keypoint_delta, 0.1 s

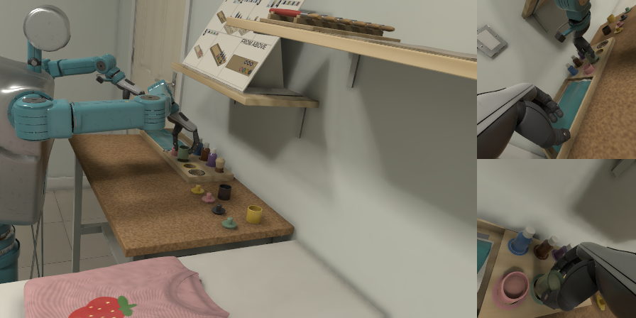R -127 496 1519, 0 100 0, 99 0 -11, 35, tips 15 21 124, 21 71 126, 4 72 125. L -354 441 1732, 18 98 0, -98 18 3, 23, tips 15 -28 124, 21 -65 125, 4 -66 125. Base. Camera 563, 5 32 95, 99 -15 0

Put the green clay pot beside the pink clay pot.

R501502499515500499486500503t501514497i499489498m500495499 L500500500504499500495501500t500500500i500500500m500499500 B500500500
